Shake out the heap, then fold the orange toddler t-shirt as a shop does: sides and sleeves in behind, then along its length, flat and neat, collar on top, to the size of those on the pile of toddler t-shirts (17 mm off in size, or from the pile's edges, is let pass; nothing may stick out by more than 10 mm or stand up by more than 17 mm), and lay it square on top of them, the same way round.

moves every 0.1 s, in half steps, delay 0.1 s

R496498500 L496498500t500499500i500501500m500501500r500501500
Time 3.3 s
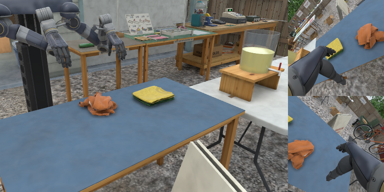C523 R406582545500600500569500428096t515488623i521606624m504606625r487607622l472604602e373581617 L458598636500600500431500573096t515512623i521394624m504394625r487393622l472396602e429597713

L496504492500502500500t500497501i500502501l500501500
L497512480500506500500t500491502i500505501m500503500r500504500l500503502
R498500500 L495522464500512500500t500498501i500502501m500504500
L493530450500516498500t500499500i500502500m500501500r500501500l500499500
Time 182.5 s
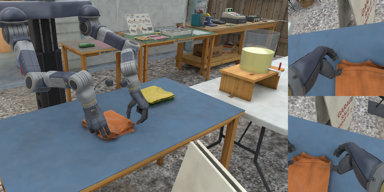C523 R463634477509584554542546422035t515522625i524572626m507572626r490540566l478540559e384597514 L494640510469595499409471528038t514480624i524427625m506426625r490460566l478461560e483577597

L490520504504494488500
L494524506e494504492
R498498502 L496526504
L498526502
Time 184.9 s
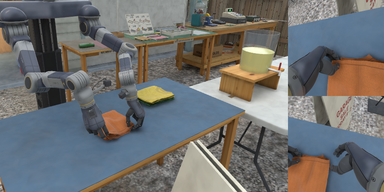C523 R463633477510583554541547422036t515521625i524572626m507572626r490540566l478540559e384598514 L490649511459591505412459523003t517458621i523440624m506440624r490459557l478459552e480580593

L496500502504500514500t501484493i498511496m500510495r499499499
L496502502504500516500t502481491i498513495m500512494r499499499
L496502504504500516500
L496502504502500510500t502480491r500499499
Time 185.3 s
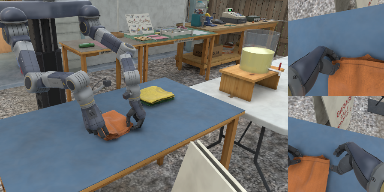C523 R463633477510583554541546422036t515521625i524572626m507572626r490540566l478540559e384598514 L489649511449586508417448521002t517457621i523440624m507442624r490458556l478458551e478580590

Li498514496
Lt501481491m499511495
Lt501482492i498513496
Lt501484493i499512496m499510496
Lt501484494
Lt500488496i499509497m499508497
Lt499491497i498507498m500507498
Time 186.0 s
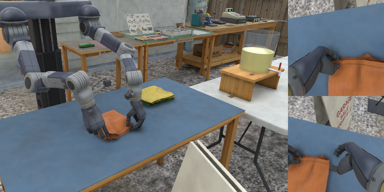C523 R463633477510583554541547422036t515521625i524572626m507572626r490540566l478540559e384598514 L489649511448585508418447522002t517459623i524442625m506443625r490457556l478458551e478580590

Lt500488496i498509497m500508497
Lt501478490i498514495m499512494r500500501
Lt502476488i498515494m499514493
Lt502475488
Lr500499499
Li497515494
hold
Li496516494
R502500504500500502500 L498500502496500502500t501474488
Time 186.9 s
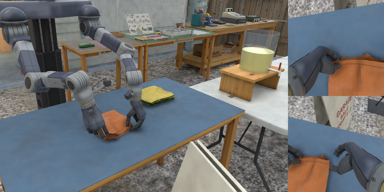C523 R463633477510583554541546422036t515521625i524572626m507572626r490540566l478540559e384598514 L489649511448585508418447521001t518459623i524442625m508443625r490457556l478458551e478580590

R506502508498498504500 L498498502494500502500
R510502514494496506500 L500494504490500504500m498515492
R512502518492494506500 L502492504484500506500t502474487i498517493
R513502520492494508500 L502490504482502506500
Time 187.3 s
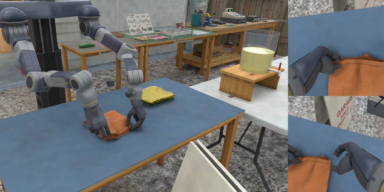C523 R465634479505585552541545421036t515521625i524572626m507572626r490540566l478540559e386597515 L489648511445583501420447526001t518458623i523441626m509443625r490457556l478458551e480582595

R513504520490496508500 L502488504482502506500e515508530
R512504518492496508500 L500490504484502506500
R510504516494494506500 L500492504486500506500
R508502512494496504500 L500492502490500504500
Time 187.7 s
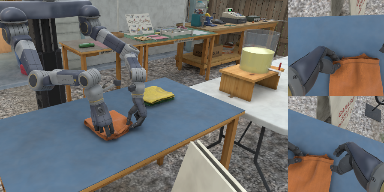C523 R468635483498589546542543420036t515521625i524572626m507572626r490540566l478540559e389596516 L489646511441581492422447533001t519458623i524441626m510443625r490457556l478458551e483585602

R504500508496498504500 L500494502494500502500
R502500504
L498498502
hold
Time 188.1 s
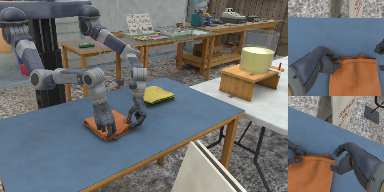C523 R469636483496589545542542420036t515521625i524572626m507572626r490540566l478540559e390595517 L489646511441580490423447535001t519458623i524441626m510443625r490457556l478458551e483585604

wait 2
R498500502502500500500t500498500i500502500m500502500
R500502504506502502500t500497500i500503500m500503500
R502508504508502506500t500495500i500505500m500505500
R504512506510502506500t500497500i500503500m500503500
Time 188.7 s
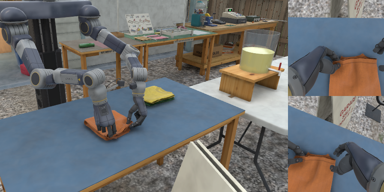C523 R469637484494587549540547421044t515518625i524576626m507576626r490540566l478540559e392593516 L489646511441580490423447535001t519458623i524441626m510443625r490457556l478458551e483585604

R502514506512502506500t500493500i500506500m500507500
R500514506514502508500t500497500i500503500m500503500
R498516506512502506500t500493500i500507500m500506500
R498518506508502504500
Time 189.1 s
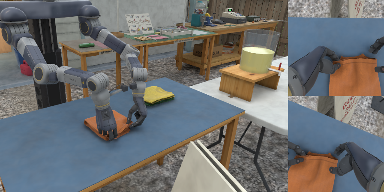C523 R470641485490581557536556426055t515512625i524582626m507582626r490540566l478540559e396586516 L489646511441580490423447535001t519458623i524441626m510443625r490457556l478458551e483585604

R496520506
R494518508i500501500
R494516506
R494510504
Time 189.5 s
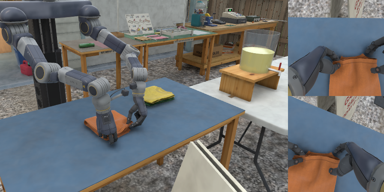C523 R469645486490581558535557426060t515509625i524584626m507584626r490540566l478540559e397587517 L489646511441580490423447535001t519458623i524441626m510443625r490457556l478458551e483585604

hold
hold
R494502506m499500500
R492502508
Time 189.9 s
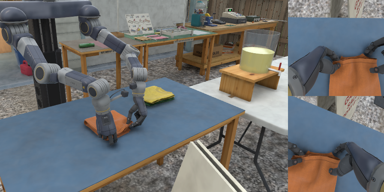C523 R469645487490581557535557426059t515509625i524584626m506583625r490540566l478540559e396588517 L489646511441580490423447535001t519458623i524441626m510443625r490457556l478458551e483585604

R490502508t500505500i500498500m499498500r500500499
R490502508t501510499i500495499m500495499r500500497l501500498
R492502510t501517498i499492499m500492498
R494500508t500499500i500499500m500501500r500500501l501500500
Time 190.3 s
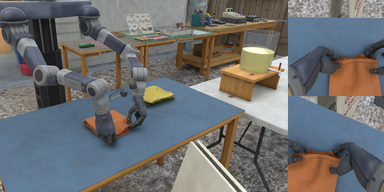C523 R468646488490581558535557426041t516521624i523578625m506577624r490540564l479540558e394591517 L489646511441580490423447535001t519458623i524441626m510443625r490457556l478458551e483585604

R492500508
R492498508t499492501i501502501m500504502
R492500508t500497500
R494502508t500501500m500500501
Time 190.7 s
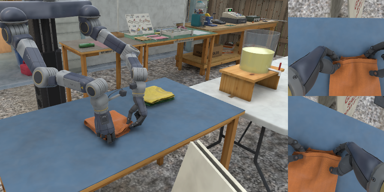C523 R467646489490581557535557426052t515513624i524580626m506580625r490540566l479540559e393593518 L489646511441580490423447535001t519458623i524441626m510443625r490457556l478458551e483585604

R494504510t500501500i500499500
R492504510m500499500
R492502510t500506500i499497500m500498500r500500499
R494502510t500501500i500499500m500500501r500500501
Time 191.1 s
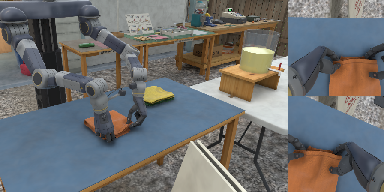C523 R466646490490581557535557426048t515515625i524579626m506578625r490540566l479540559e392595518 L489646511441580490423447535001t519458623i524441626m510443625r490457556l478458551e483585604

R496502508r500500501
hold
Rm500503500
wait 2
L498494502
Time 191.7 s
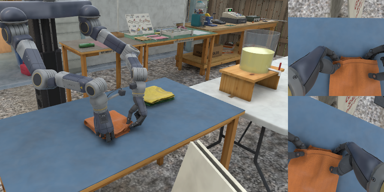C523 R466646491490581557535557426047t515515624i524578626m506577625r490540567l479540559e392595519 L489646511441580490423447535001t519458623i524441626m510443625r490457556l478458551e483585604

Rm500503501 L498490502
Rm500504501 L498484502
Ri500500499 L496480502
L496476502
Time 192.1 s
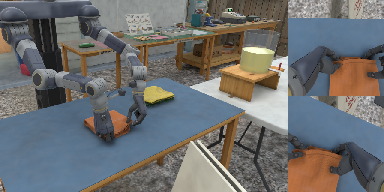C523 R466646491490581557535557426047t515515624i524578625m506577625r490540567l479540559e392595519 L489642511441580490423447535001t519458623i524441626m510443625r490457556l478458551e484584604

L498476502
Rm500505501 L498478502
Ri500500501 L496480502
L496484502
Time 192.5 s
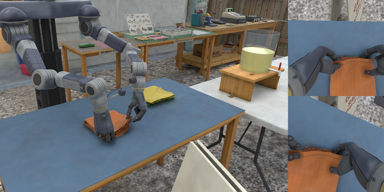C523 R466646491490581557535557426048t515515624i524579625m506577625r490540567l479540559e392595519 L489638511441580490422447535001t519458623i524441626m510443625r490457556l478458551e485583605

L498490502
hold
Rm501505502
L498498500
Rm501506502
hold
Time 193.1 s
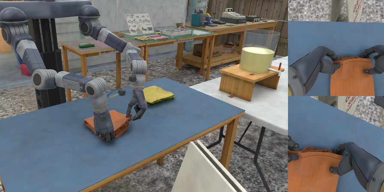C523 R466646491490581557535557426048t515515624i524578626m506577625r490540567l479540559e392595519 L489637511441580490423447535001t519458623i524441626m510443625r490457556l478458551e485583605

Rm500506501
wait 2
R500502496502500500500
R504502490t500501500i500499500
R508502484504500500500m500506501
R510500482m500503501
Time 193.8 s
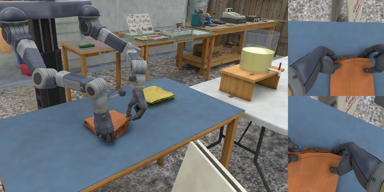C523 R467646489490580559535558426046t515516624i524578626m506577625r490540567l479540559e394592518 L489637512441580490423447535001t519458623i524441626m510443625r490457556l478458551e485583605

R508500484504502498500t500501500i500499500m500503501
R504502490m500501501
R502502496496500496500t500506499i500496499m500498499r500500499 L498498502
R498500500490500494500t501513498i499493499m500496499r500500497l500500498
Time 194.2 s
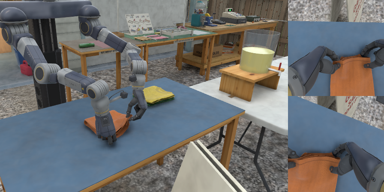C523 R469646487491580559535558427043t515517624i524576626m506574625r490540566l479540559e396588517 L489637511441580490423447535001t519458623i524441626m510443625r490457556l478458551e485583605

R496502502488502492500t501520496i499489498m500492498
R496502504488502490500t501517496m500492498r500500497l501500497
R496502504488502490500t499493502i501503501m500502502r500500502l500500502
R496502502488502492500t499488503i501505501m500504502r500500502l500500502
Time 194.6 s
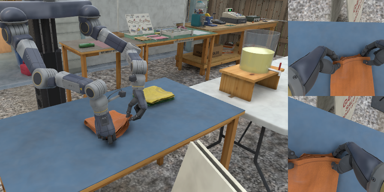C523 R469647487498586552538549421018t516534621i523567624m506567623r490540564l479540557e390597519 L489637511441580490423447535001t519458623i524441626m510443625r490457556l478458551e485583605

R498502504488500494500
R498502504488500494500i500500501l500500501
R496504504488500494500t500499500i500499500
R496504504488500494500t500501500i500501500
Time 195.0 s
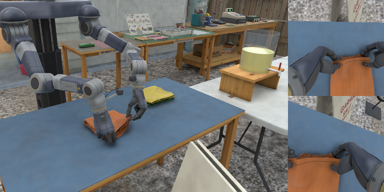C523 R469648487502590543540539417033t515523624i524571626m506569625r490540566l478539559e386603521 L489637512441580490423447535001t519458623i524441626m510443625r490457556l478458551e485583605

R496504504488500494500i500499500m500501501e482516504
R496502504488500496500
R496502504492500496500t501505499i500497499m500499500l500500499
R498502504496500498500t500501500i500499500m500501501l501500500
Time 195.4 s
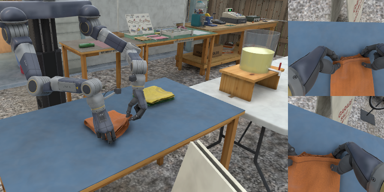C523 R468648487506593536541530414030t515524624i524570625m506569625r490540566l478539559e382606522 L489637512441580490423447535001t519458623i524441626m510443625r490457556l478458551e485583605

R498502502498500500500m500502501
Rt500498501
hold
Rm501503501
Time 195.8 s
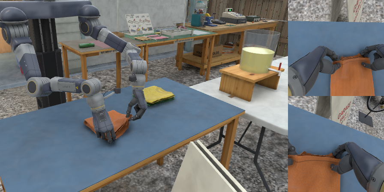C523 R468649487506594535541529414030t515523625i524570626m507568625r490540566l479539559e382606523 L489637512441580490423447535001t519458623i524441626m510443625r490457556l478458551e485583605

Rm501504502
hold
R498502502502500500500t500502500i500499500m500502501
R498504504504500502500
R498504504506500502500t500504499i500498499m500499500
R496504504508500502500t500510498i499495499m500496500r500501499l500500499
R496504506508500504500t501518495i499491498m499492498r500500497l500500497
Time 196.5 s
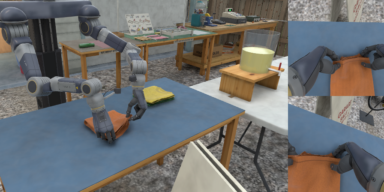C523 R468649487505592538541533415024t515527624i524567625m507566624r490540566l479539559e383606522 L489637511441580490423447535001t519458623i524441626m510443625r490457556l478458551e485583605

R496502504508500504500t502526491i498488497m499489496
R496500504508500504500t503525490i499487496m499488495r500500497
R498500504508500502500t501514495i499493498m500492498r500500497l501500498
R498500504508500502500t500504499i500497500m500497500l501501498
